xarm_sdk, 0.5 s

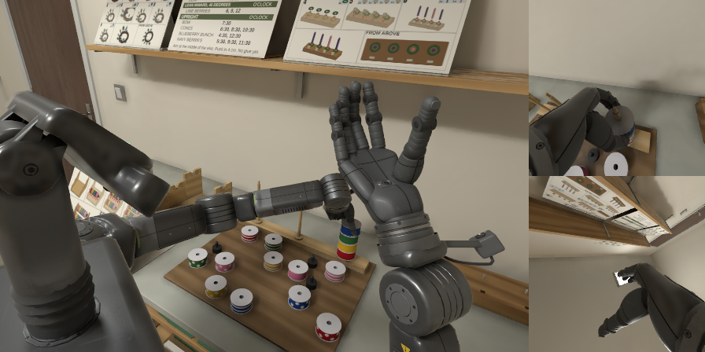R 368 -97 620, -7 7 99, 33 94 -5, 96, tips 15 -12 123, 21 106 124, 4 106 125, -13 107 122, -28 104 102. L 720 183 150, 34 -23 -91, -53 -85 2, 53, tips 15 -13 124, 23 -80 125, 6 -80 125, -10 -43 56, -22 -42 51. Base. Camera 39 -307 692, 53 73 -43, 82 -58 2
right.set_servo_cartesian([367.5, -96.9, 619.6, -2.6, -5.3, -19.1])
right.set_gripper_position(850)
right.move_thumb(15.0, -12.1, 123.1)
right.move_index(21.1, 105.7, 124.2)
right.move_middle(4.0, 106.4, 125.3)
right.move_ring(-12.5, 106.7, 121.6)
right.move_little(-28.2, 104.4, 102.2)
left.set_servo_cartesian([719.5, 183.1, 150.4, 178.7, -24.2, -31.7])
left.set_gripper_position(467)
left.move_thumb(14.6, -12.6, 124.2)
left.move_index(23.4, -80.3, 125.2)
left.move_middle(5.8, -80.4, 125.4)
left.move_ring(-10.0, -43.3, 55.8)
left.move_little(-21.8, -41.8, 51.0)
base.move(0.0, 0.0, 0.0)

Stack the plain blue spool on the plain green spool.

right.set_servo_cartesian([368.0, -97.2, 619.4, -2.7, -5.3, -19.1])
right.move_thumb(14.9, -12.0, 123.1)
right.move_index(21.1, 105.6, 124.2)
right.move_ring(-12.6, 106.7, 121.6)
right.move_little(-28.2, 104.3, 102.2)
left.set_servo_cartesian([697.3, 194.9, 172.4, 178.7, -24.2, -31.7])
left.set_gripper_position(507)
left.move_thumb(14.4, -10.0, 124.4)
left.move_index(23.7, -83.2, 125.3)
left.move_middle(5.8, -83.3, 125.7)
left.move_ring(-10.1, -43.6, 55.6)
left.move_little(-21.4, -41.8, 51.0)
